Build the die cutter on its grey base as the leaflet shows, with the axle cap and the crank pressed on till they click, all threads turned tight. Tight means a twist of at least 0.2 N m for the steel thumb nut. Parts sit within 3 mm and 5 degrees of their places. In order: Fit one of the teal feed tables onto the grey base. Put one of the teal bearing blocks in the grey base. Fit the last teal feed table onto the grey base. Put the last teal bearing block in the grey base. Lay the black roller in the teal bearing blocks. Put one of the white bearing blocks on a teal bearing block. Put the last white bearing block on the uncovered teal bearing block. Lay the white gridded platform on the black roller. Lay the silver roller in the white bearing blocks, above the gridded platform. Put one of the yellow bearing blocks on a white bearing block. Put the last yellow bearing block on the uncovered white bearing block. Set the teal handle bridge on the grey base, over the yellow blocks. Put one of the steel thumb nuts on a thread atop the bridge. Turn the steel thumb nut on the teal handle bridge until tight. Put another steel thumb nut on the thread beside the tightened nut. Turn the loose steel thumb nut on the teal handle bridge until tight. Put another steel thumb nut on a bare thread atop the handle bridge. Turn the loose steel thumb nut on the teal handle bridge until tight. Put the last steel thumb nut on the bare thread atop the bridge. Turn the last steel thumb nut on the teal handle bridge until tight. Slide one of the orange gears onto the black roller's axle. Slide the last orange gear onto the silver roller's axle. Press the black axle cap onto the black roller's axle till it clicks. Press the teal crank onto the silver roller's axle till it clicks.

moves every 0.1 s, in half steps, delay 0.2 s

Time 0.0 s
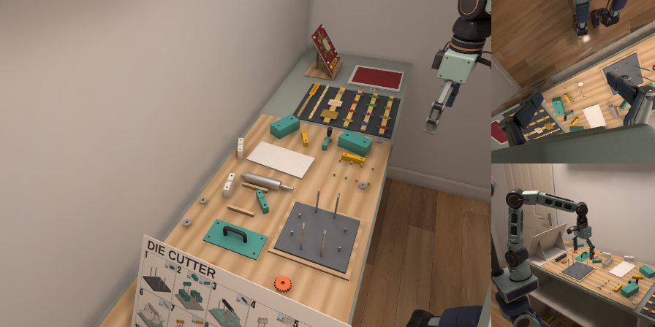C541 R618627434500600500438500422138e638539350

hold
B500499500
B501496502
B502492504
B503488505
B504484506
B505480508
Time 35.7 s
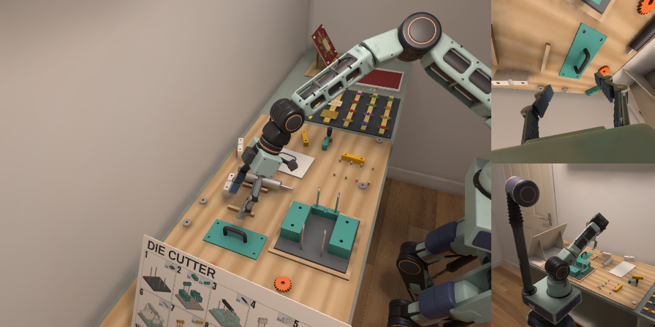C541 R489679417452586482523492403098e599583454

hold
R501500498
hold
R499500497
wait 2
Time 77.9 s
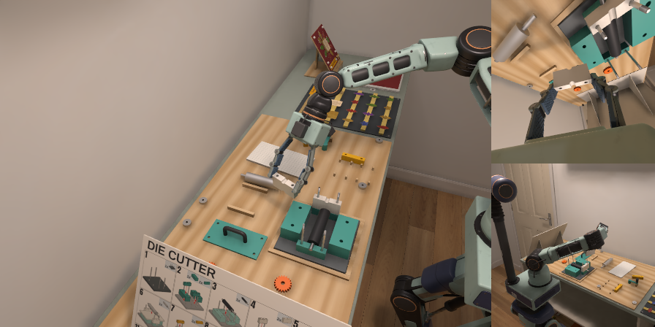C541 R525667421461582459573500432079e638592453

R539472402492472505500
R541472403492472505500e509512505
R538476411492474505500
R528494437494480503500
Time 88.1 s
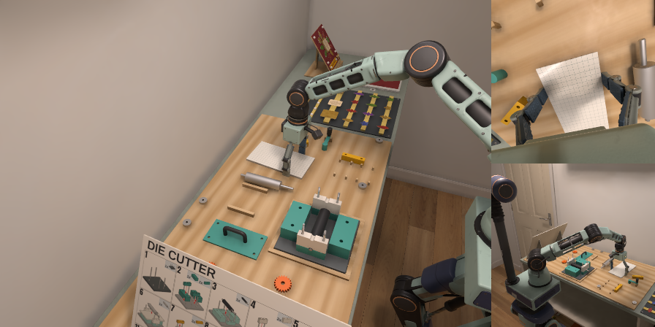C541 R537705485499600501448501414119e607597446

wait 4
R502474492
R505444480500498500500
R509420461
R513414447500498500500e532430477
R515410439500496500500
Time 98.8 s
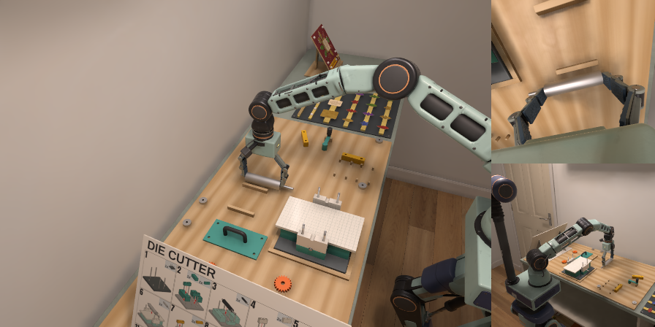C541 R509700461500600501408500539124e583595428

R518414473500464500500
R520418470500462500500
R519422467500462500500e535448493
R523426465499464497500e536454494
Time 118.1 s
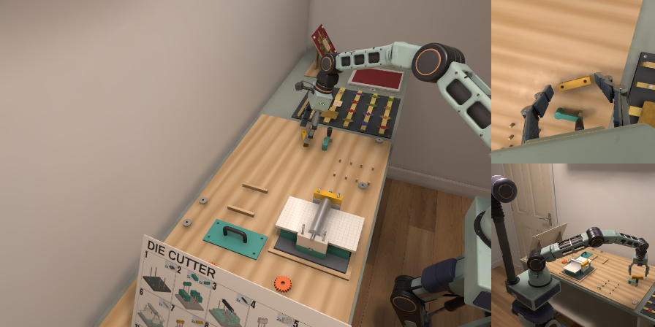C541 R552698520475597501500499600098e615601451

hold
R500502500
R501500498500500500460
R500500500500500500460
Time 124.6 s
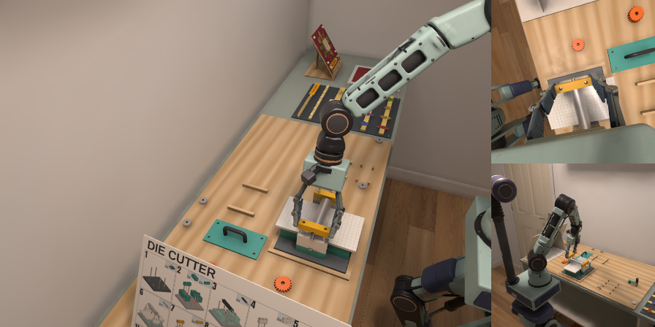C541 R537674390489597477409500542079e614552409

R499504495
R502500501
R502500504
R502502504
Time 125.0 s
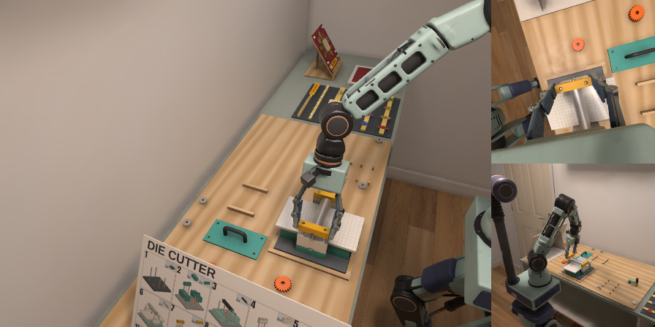C541 R537674389489597477409499542079e614552409

R500506500
hold
hold
hold
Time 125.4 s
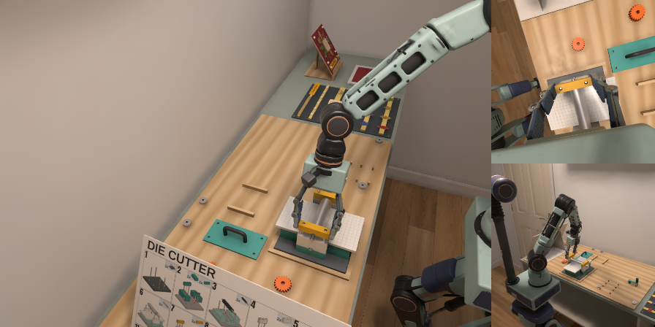C541 R537675390489597477409499542079e614552409

hold
R500502500
R500512500
R500522500
R500522500
R500516500
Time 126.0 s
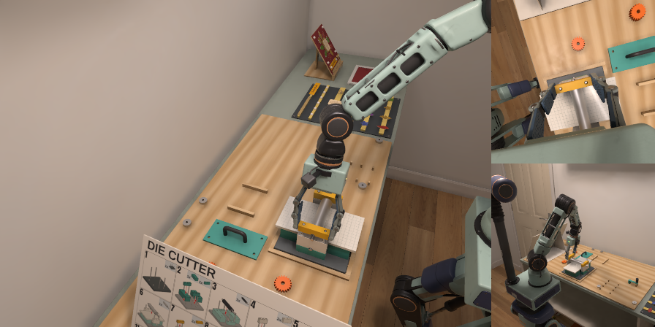C541 R538677390489597477409499542079e612553410

R500508500
hold
hold
R500502500500502500514
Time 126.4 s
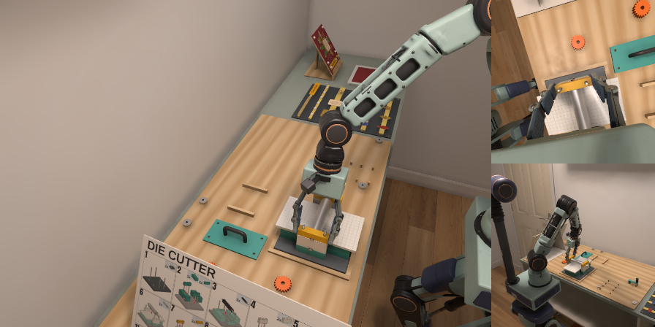C541 R537680390488597477409499542079e611554411

hold
hold
hold
hold
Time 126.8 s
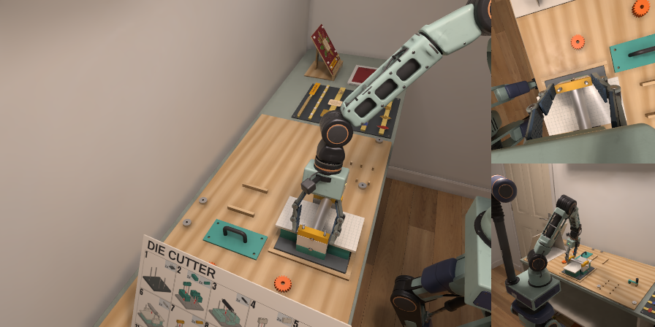C541 R538680390488597477410499543093e611554410

hold
R500484500
R500456500
R499434502502494501500
R497428501503484502500e532480482
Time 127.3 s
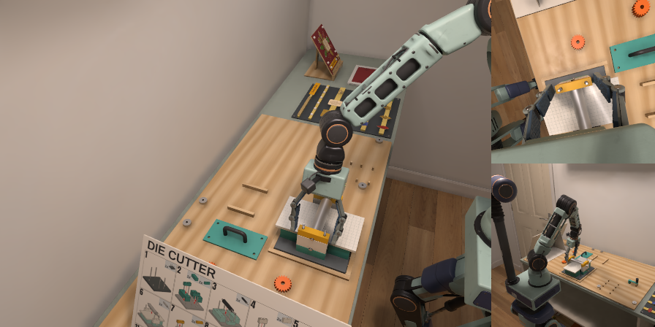C541 R537677390488597477410499543093e614552409

R486444504505474503500
R469472510507468504500
R456496511510464503500
R452508514510464503500
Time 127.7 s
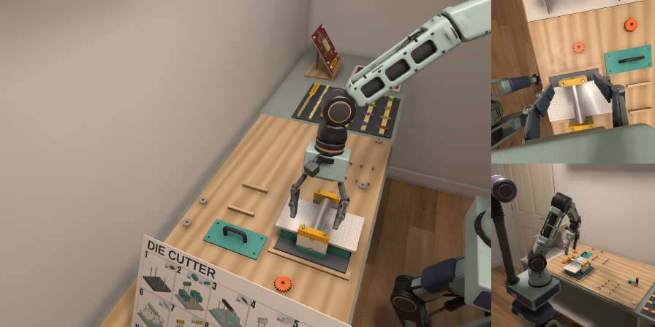C541 R535664390489597479405495530093e617550407

R455512513509466505460
R457516514509466505460
R455518513510464503460
R453518512508464502460e457538521
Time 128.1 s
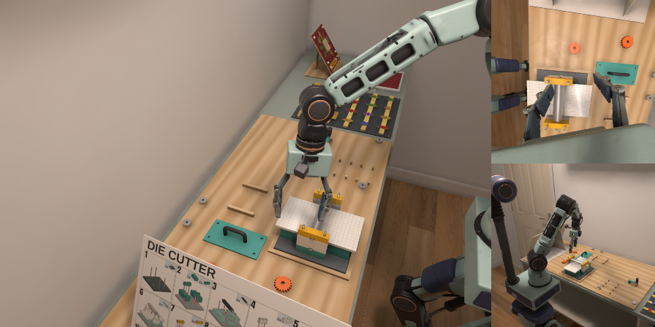C541 R525666393492598483400492503089e607556411

R455516513507466504460e460538521
R457516514507466504471e461536514
R455518513508464502500e460536509
R453520512508464502500e459538506
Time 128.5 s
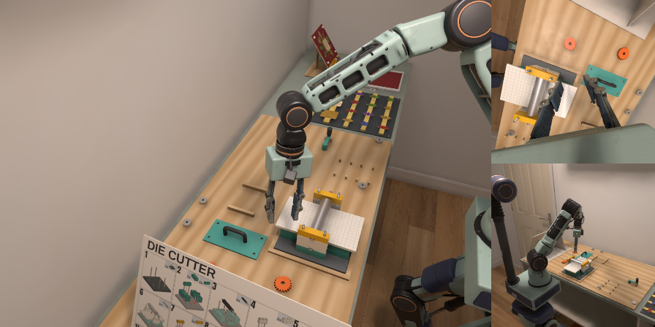C541 R516669397494599487403491475036e598565415

R455520513508466502500e460538504
R457520514508464502500e461540503
R457520514508464502500e462540501
R455520513508464502500
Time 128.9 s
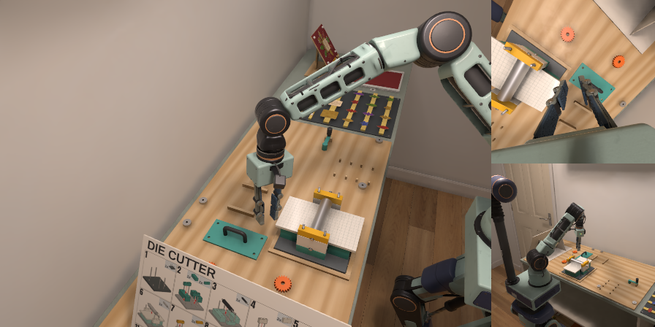C541 R506674399496600491414492450029e589574416

R456520511506466501500
R458522512507466500500
R458522512507464500500
R456524511507464500500
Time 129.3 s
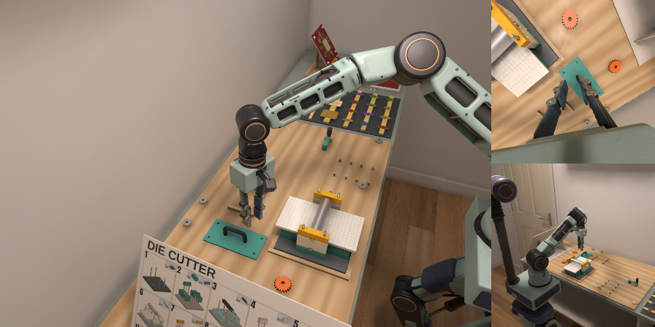C541 R496678402498600495431495428029e580583415

R461522512507466500500
R466520510505470499500
R477512507503480499500
R489506503
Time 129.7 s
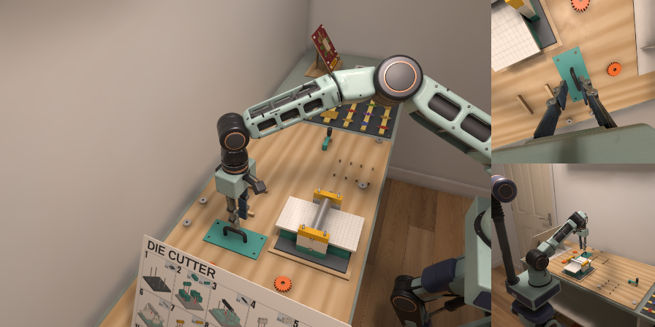C541 R487683405500600500452500412029e572593412

hold
hold
R498520499
R498538499
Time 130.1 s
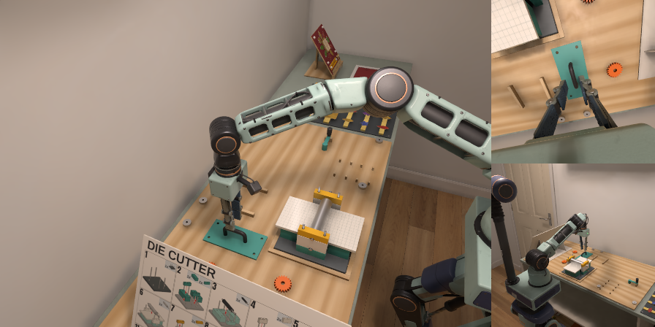C541 R485684406500600501458501409029e571595411

R498548499
R500542500502500501500e496520507
R500528500
R500514500
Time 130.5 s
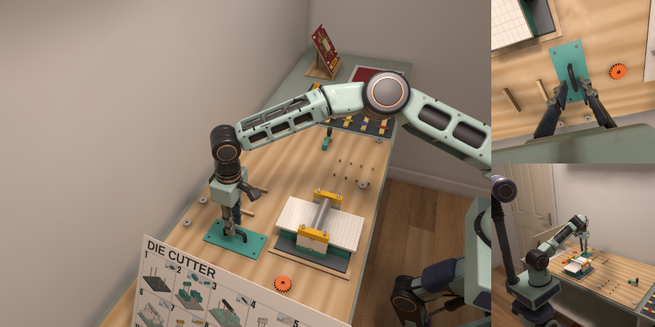C541 R485692405500600501457501410029e569599411

hold
hold
R500500500500500500471
hold
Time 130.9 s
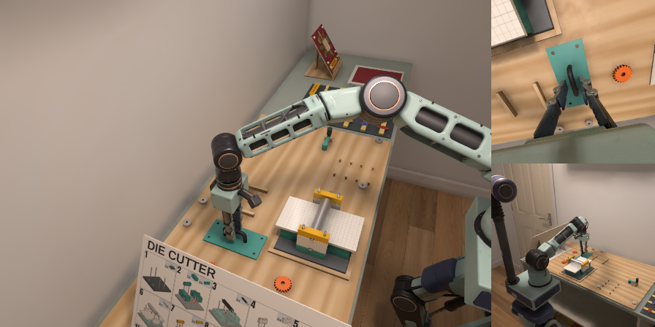C541 R485695405500600501457501410029e569600412

hold
hold
hold
hold
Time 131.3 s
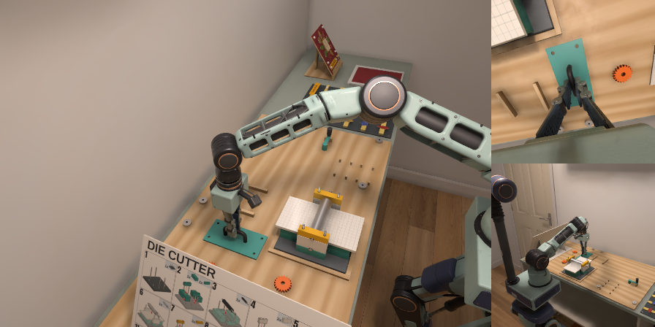C541 R485695405500600501457501410011e569600412

hold
hold
R500476500500490500500
R500454500500478500500
R501434498500470500500
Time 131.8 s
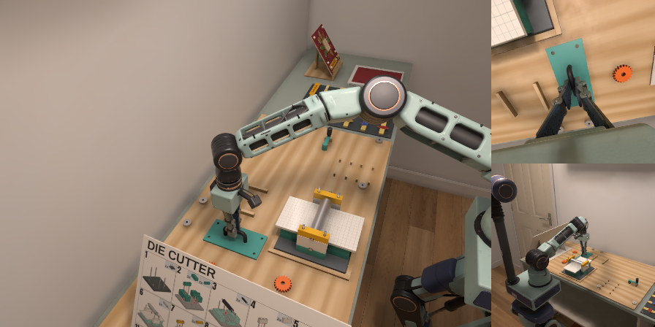C541 R485695405500600502458501409011e569599412

R501428498498464499500
R500422500498462499500
R503424499500464500500
R508424498500464500500e515474502
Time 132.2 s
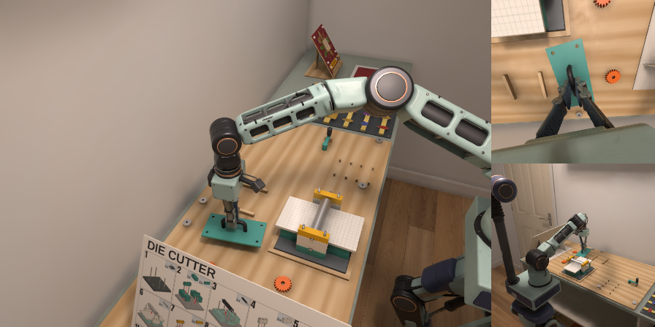C541 R485680405500600501482501402011e572593411

R517426498500462500500e520472509
R534438501500462500500
R550446502501462498500
R564462501501462498500
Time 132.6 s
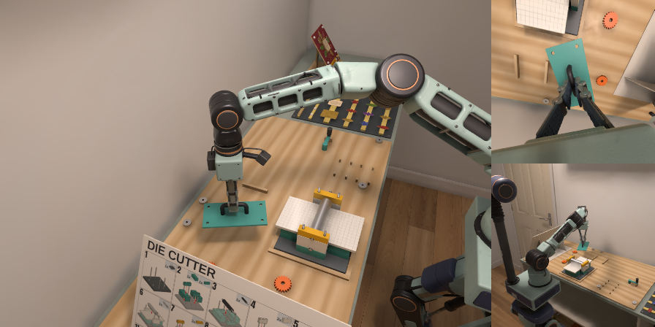C541 R488664405499600501510501400011e577585413

R572478500498462499500
R574490500498464499500
R575496502499464497500
R576500501499462497500e559474530
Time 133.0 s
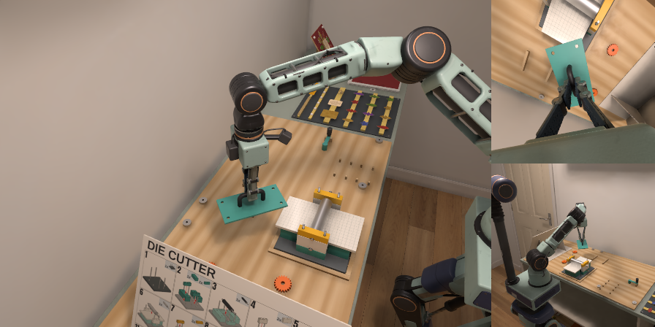C541 R502657405499600501538502407011e591574419

R576500501499462497500e562478529
R578500502499464497500e562478525
R576498501498464499500
R576498501498462499500
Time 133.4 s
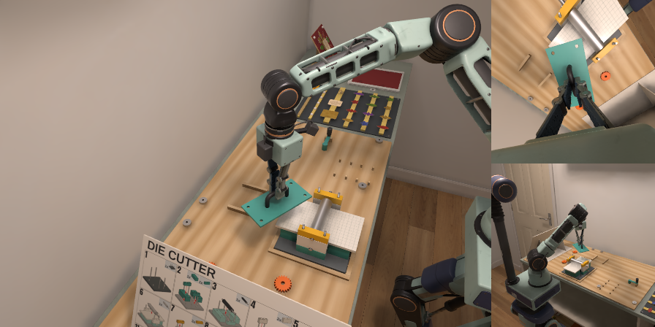C541 R519657405499600501563501422011e605568425

R575500502501462498500
R575500502501464498500
R569502501499466497500e557494517
R551512500499474497500
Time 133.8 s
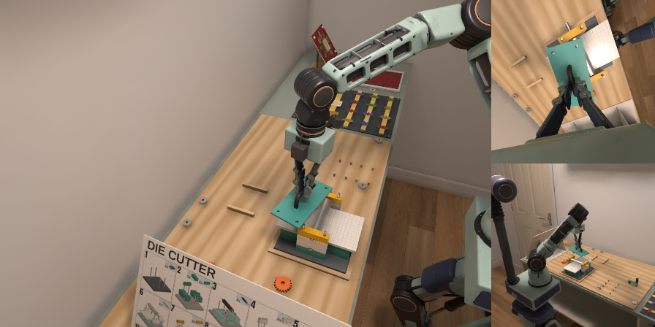C541 R535657405499600501582502443011e620563428

R530524501499486497500
R512524500500494500500
R503516499500498500500
R500508500
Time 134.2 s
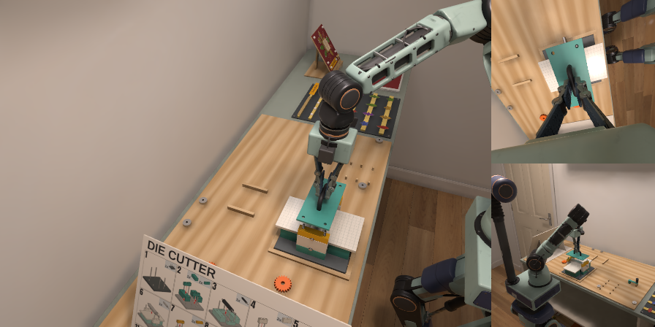C541 R545661405500600501590501457011e625564431

hold
hold
hold
R500502500
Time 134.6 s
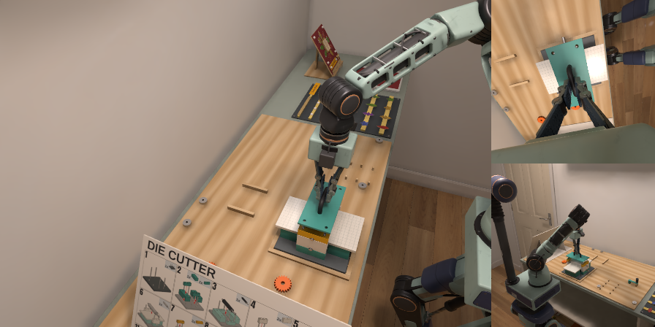C541 R545662405500600501590501457011e624564431

R500504500
R500506500
R498508499
R498510499
R500510500
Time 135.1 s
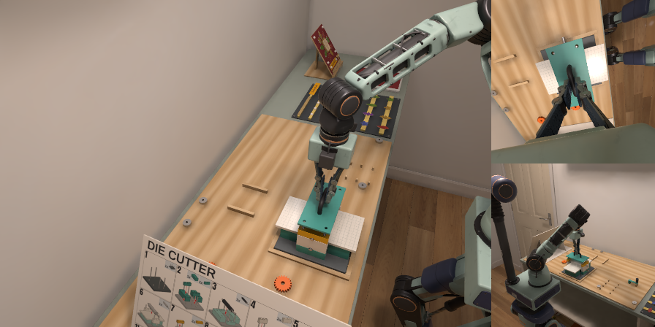C541 R545663405500600501590501457011e624565431

R502512501
R502514501
R500516500
R500514500
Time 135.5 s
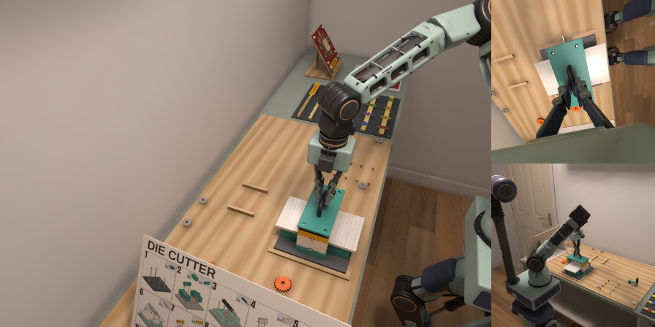C541 R545666405500600501590501457011e623565432

R500508500
hold
hold
R500500500500500500513
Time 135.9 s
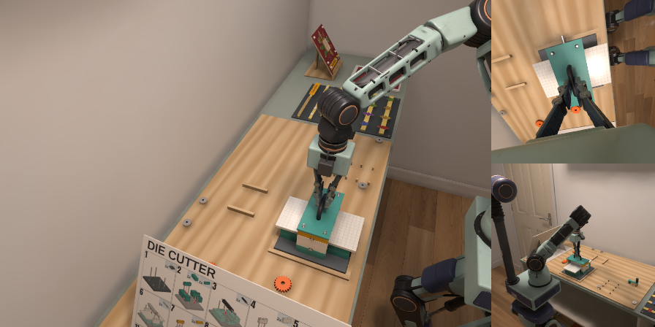C541 R545669405499600500590501457011e622566432

hold
hold
hold
R500496500
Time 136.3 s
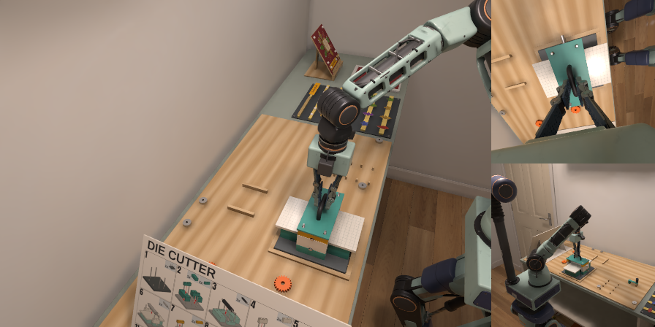C541 R545669405499600500590501457024e622566432

R500470500
R506446506e526486495
R528452528e550488502
R551474556e569492508
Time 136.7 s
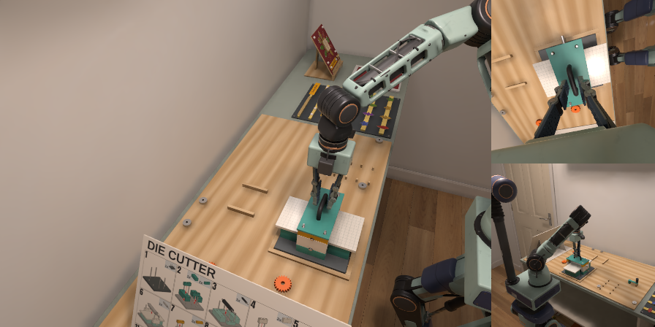C541 R545664405499600500590501457024e625564431

R565500571e579500516
R570520574498500499520e578510518
R570530574e574514516
R571532577e571516514
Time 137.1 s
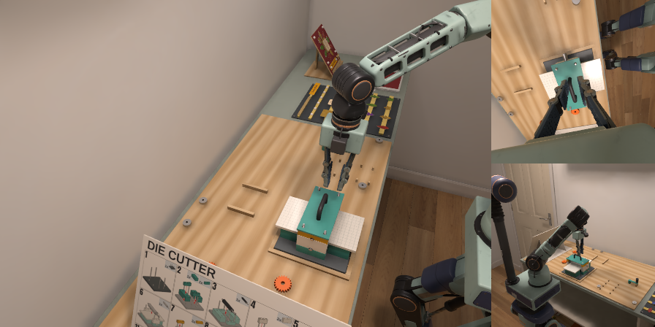C541 R556660417499600500590501457024e641564434

R566538574e564520514
R565546571e557524513
R562556569e549526515
R557566564e541530517
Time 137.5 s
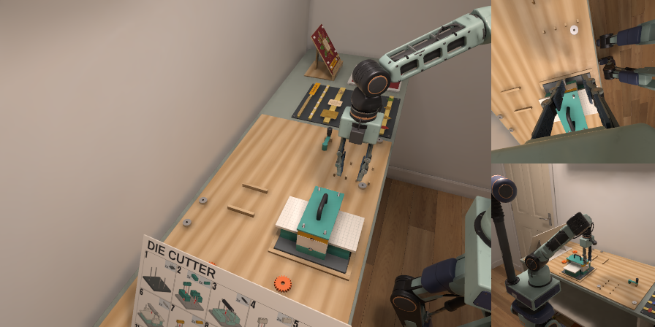C541 R572668434499600499590501457044e656569437

R552574558e533534519
R547576551e527536521
R539568544e521534519
R531556534e514528515
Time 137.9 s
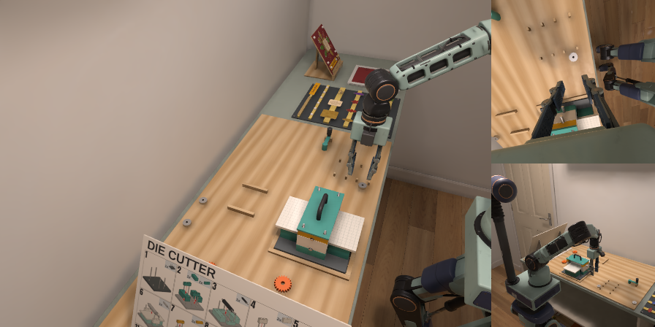C541 R584683447500600499590500457044e664577442

R517530519
R506508506
R500500500
hold
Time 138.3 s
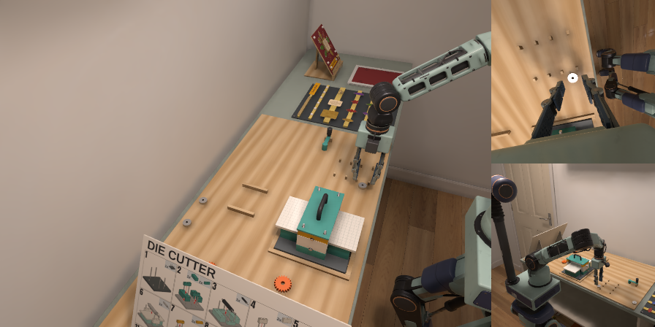C541 R589693453500600499590500457044e666581444

hold
hold
R500516500
R499534502
